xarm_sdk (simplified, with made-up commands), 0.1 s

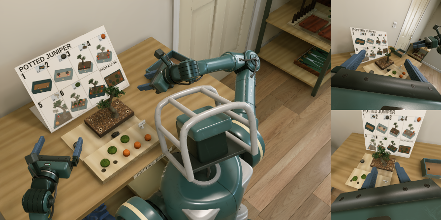R 429 -139 1099, 77 25 -59, 39 -91 12, 49. L 405 229 1107, 66 -75 -7, -75 -66 4, 110. Base. Camera -284 447 1957, 48 -47 -74, -70 -72 0
right.set_servo_cartesian([429.2, -139.3, 1099.2, 168.1, -53.0, 32.7])
right.set_gripper_position(382)
left.set_servo_cartesian([404.6, 229.3, 1106.6, 151.8, -85.4, -20.3])
left.set_gripper_position(850)
base.move(0.0, 0.0, 0.0)

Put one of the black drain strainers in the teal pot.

right.set_servo_cartesian([443.8, -106.2, 1056.4, 169.4, -47.9, 23.2])
left.set_servo_cartesian([404.6, 229.6, 1106.6, 151.5, -85.4, -20.1])
base.move(-0.2, -0.1, 0.0)
